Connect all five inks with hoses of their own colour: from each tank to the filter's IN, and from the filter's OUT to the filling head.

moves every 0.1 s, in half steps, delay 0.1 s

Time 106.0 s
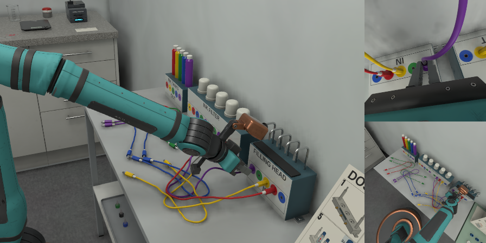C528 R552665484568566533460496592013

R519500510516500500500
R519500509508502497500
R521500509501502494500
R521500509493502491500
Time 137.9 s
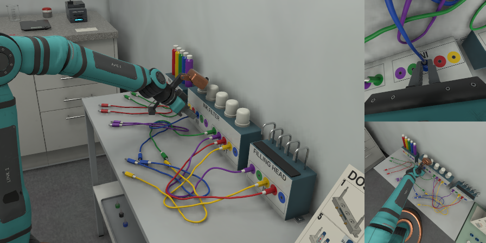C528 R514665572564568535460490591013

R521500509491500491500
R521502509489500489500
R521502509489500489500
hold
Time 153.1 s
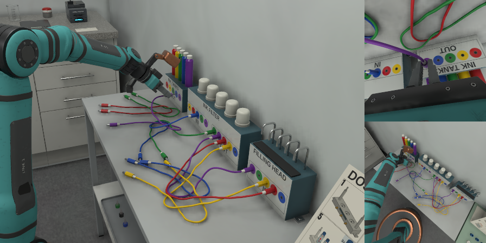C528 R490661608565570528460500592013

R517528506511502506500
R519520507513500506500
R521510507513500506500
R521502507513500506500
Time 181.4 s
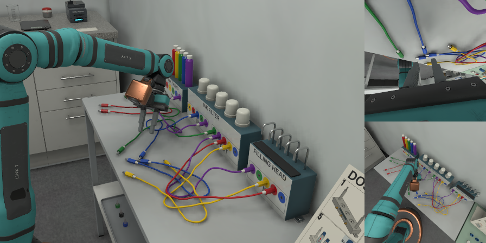C528 R473662530484580442596500473029

R496510487498500500500
R493526477494500501500
R489550460487500504500
R486566452481502506500
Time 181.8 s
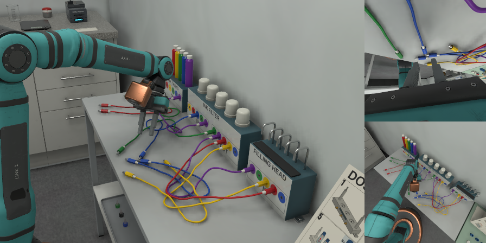C528 R472664529483579441596500473029

R488566456483502506500
R490556468485500504500
R494542481490500503500
R497532490
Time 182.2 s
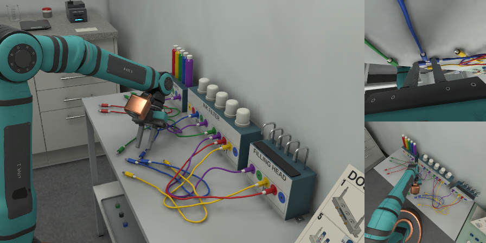C528 R471674523481573434596500472029

R499522494494500501500
R499514496
R499508496
hold
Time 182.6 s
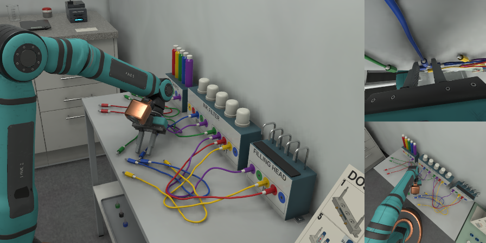C528 R470678522480571432596500472029

R498500498
hold
R498498498500500500471
hold
hold
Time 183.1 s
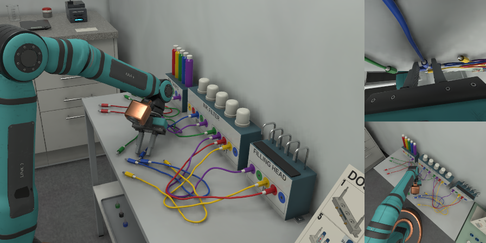C528 R470678522480570432596500472028

hold
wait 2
R500454512502490500500
R501412526504480499500
R502376545504468499500
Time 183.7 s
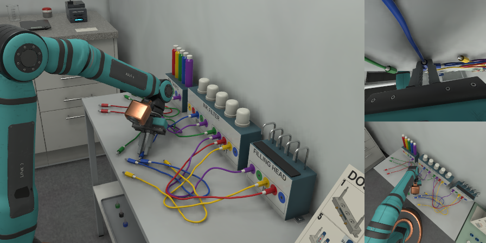C528 R470677522481570432596500473013

R501368555504458499500
R504370565500452500500
R503374569496450499500
R503380571496448499500
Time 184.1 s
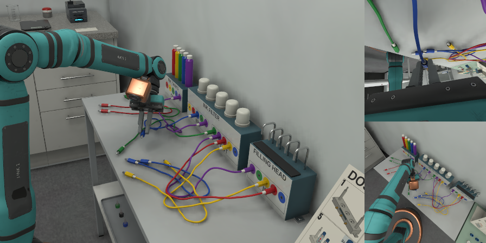C528 R471659530494572431600500492013

R503388571494448499500
R503410571496446499500
R503432571498446500500
R505458571500446500500
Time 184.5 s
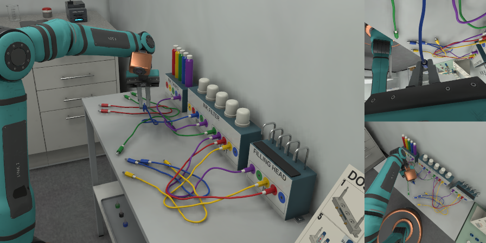C528 R472641541514570430598500519013

R505476571500448498500
R505488571500448498500
R503494571500446498500
R503496571500446500500
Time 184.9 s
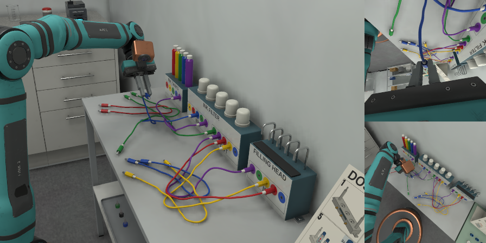C528 R473636553533570436589500546013

R503498571500446500500
R505498571500446500500
R505498573502448500500
R505496571502448500500
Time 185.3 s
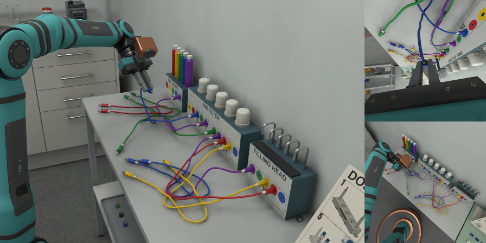C528 R473636564549569447572501569013

R503496571502448498500
R503498571502446498500
R503498571502446498500
R503498571502446500500
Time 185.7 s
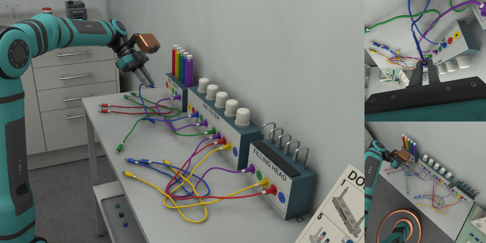C528 R474636575562569463551501586013

R503498571502446500500
R505506571502446500500
R505514571502446500500
R505530571502446498500
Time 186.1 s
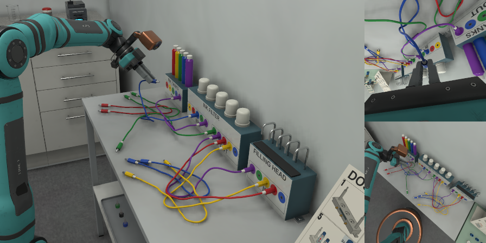C528 R475637587570569482524501597013

R503542571500448498500
R503552571502448498500
R503560571502448500500
R509566572502446500500
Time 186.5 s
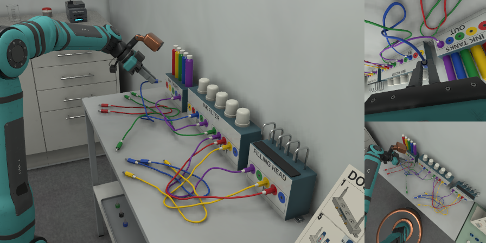C528 R476642598572569502496501600013

R515568572502448500500
R529568568502456500500
R545564560502466500500
R550552547502478500500
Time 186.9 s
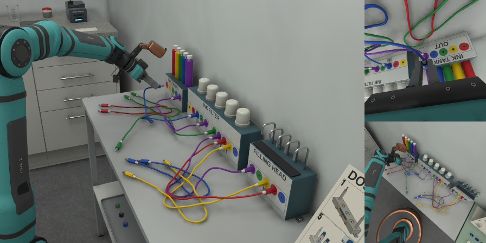C528 R478653609569569522469501595013

R546538532
R532522518
hold
hold
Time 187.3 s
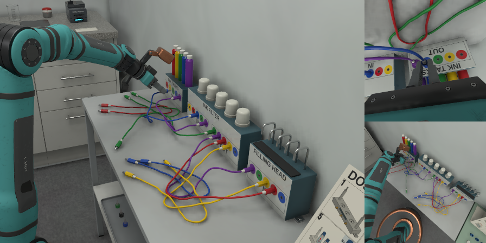C528 R485660616566569529460500592013

R502498498500500500500
hold
hold
hold
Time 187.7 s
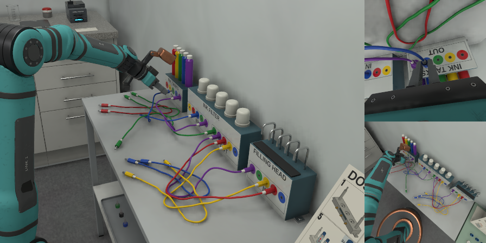C528 R486661616566569529460500592013

R504510501503500504500
R512524504507502507500
R517528506511502509500
R519520507513500508500
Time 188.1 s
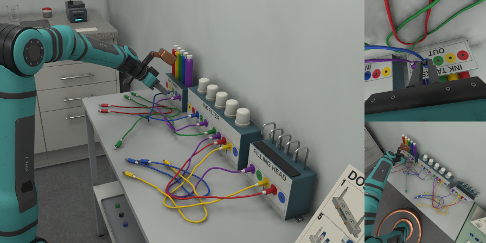C528 R486662617565570529460498592013

R519508507513500506500
R519500507513500506500
R523498509
R525498509
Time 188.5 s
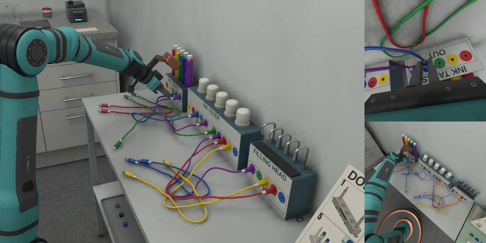C528 R490665618563570534461491592013

R525498509502500498500
R527500512499500494500
R527500512495500491500
R527500512493500489500
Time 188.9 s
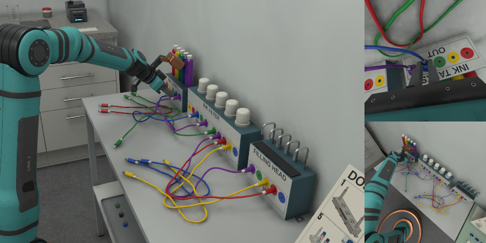C528 R492665619562570535461489591013

R527500512491500489500
R527502512491498489500
R523500509491498489500
R521500509493500491500
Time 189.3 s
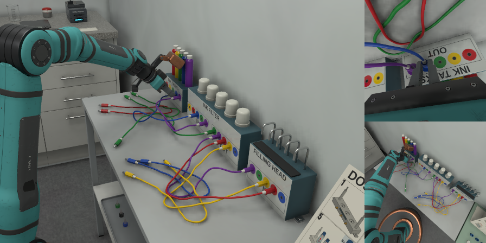C528 R493665620564570531461495592013

R521500509497500492500
hold
R519502507
hold
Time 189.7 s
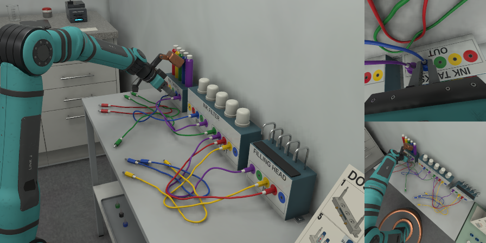C528 R494665620566570528461500592013

hold
R519502507508500497500
R519502507514500500500
R519502507522500501500
R517502506522502501500
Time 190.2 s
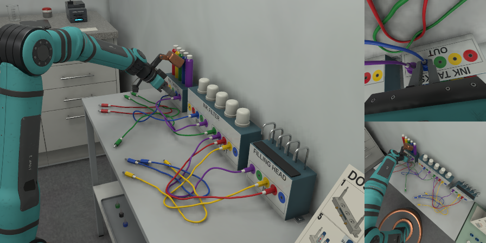C528 R494665620565570530460498592013

R519502507513502496500
R519502507499502492500
R519502507489502489500
R519502507486500486500
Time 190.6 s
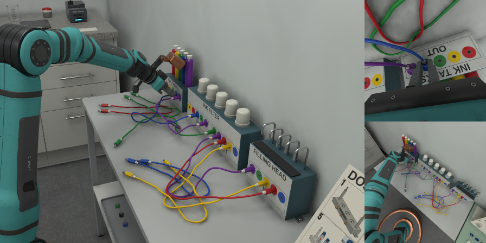C528 R494665620564568534460491591013

R519502507489500489500
hold
hold
hold
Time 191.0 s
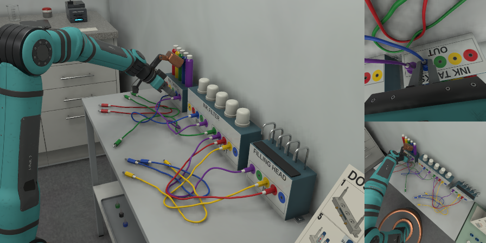C528 R494665620567568530460499592013

hold
R508500501498500500500
R498500498498500504500
R496498498497500506500
hold
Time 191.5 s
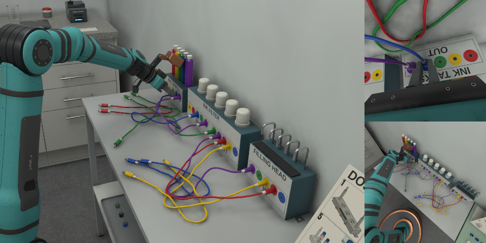C528 R494665620566569529460500592013

hold
hold
hold
hold
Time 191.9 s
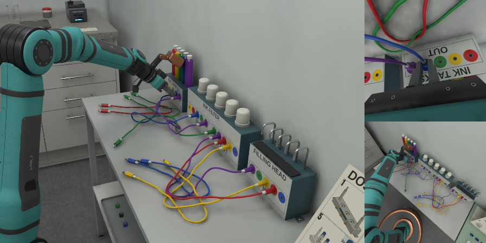C528 R494665620566569529460499592013

hold
hold
hold
R496500498498500502513
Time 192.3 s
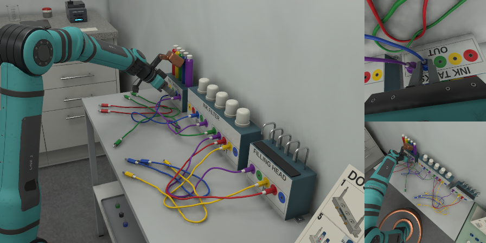C528 R494665620566569529460500592013

hold
hold
hold
R497492496500502502500
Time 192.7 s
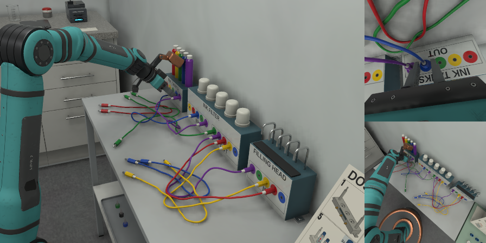C528 R494665620565570528460500592026

R489470491
R478446481500508502500
R466430465500520502500
R458430452500532502509
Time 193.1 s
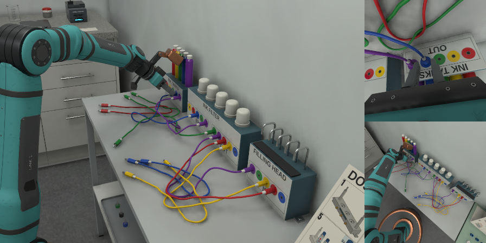C528 R492661619565571527462500593026

R457448444499542504500
R457466440499548504500
R462480437499552506500
R464488437497554506500
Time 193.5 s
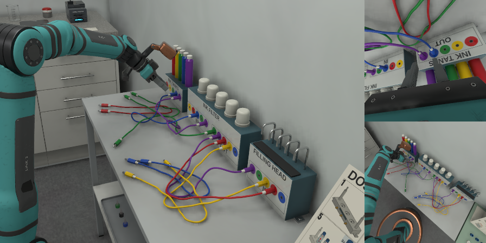C528 R486653611568572513482499598035

R464492437497554506500
R464496439499554506500
R464496437499554504500
R464498437499554504500
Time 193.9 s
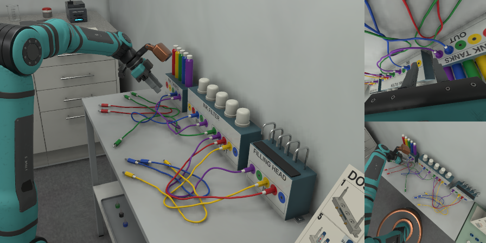C528 R480652601567574493511499599035

R464498437499552504500
R464498439501552506500
R466498439501552506500
R466498439501554506500
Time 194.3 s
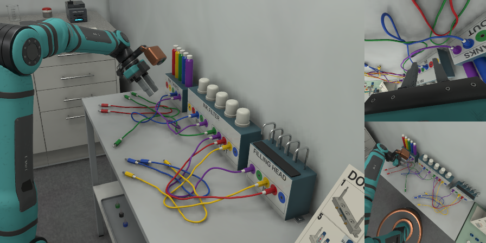C528 R475652592561576476537499593035

R466498439501554504500
R464498439501554504500
R464498437501554504500
R464498437503554504500
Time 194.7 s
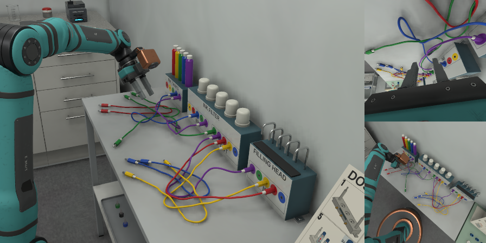C528 R470652583550578461562499579035

R464498437503554504500
R464498439503552504500
R464498439503552504500
R466498437503552504500
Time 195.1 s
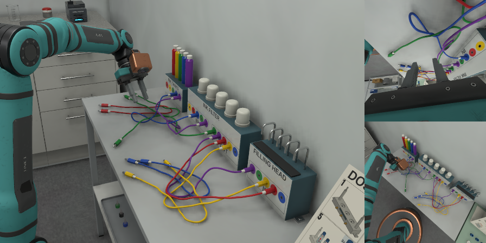C528 R464652574536579451581499558035

R466498437504552502500
R464502437504552502500
R464510439504554502500
R464518439504554502500
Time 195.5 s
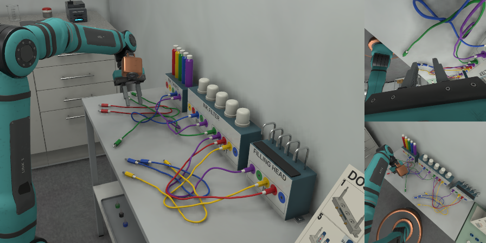C528 R459653564520581445594500534035

R464526439504552502500
R466530439504552501500
R469530444504548501500
R472530452504542501500
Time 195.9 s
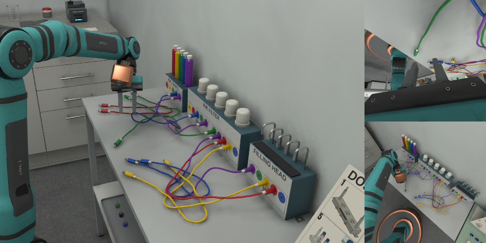C528 R454657555504582444600500506035

R477524461504532501500
R482518469504524501500
hold
R493504489500508500500
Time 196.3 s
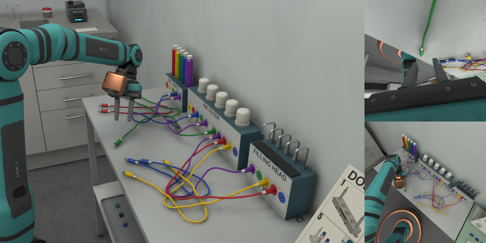C528 R450661549494584445599500489035

hold
R498498498
hold
hold
R496510487
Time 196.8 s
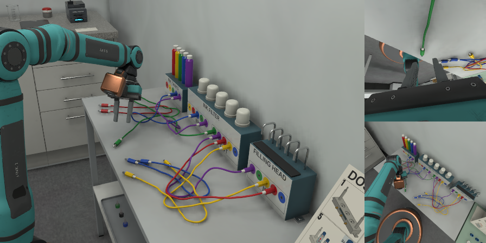C528 R450662549493583445599500486035

R491526477498500502500
R485550462488502502500
R482566453479502503500
R483566458477502503500
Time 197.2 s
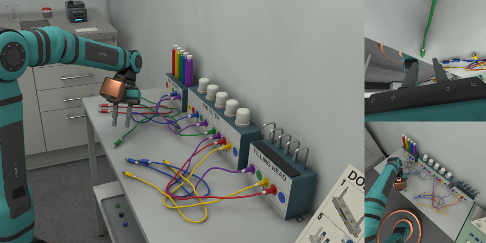C528 R449666546492582443599500486035

R488556470479502503500
R492542481484500502500
R495530489488500502500
R497522494492500501500
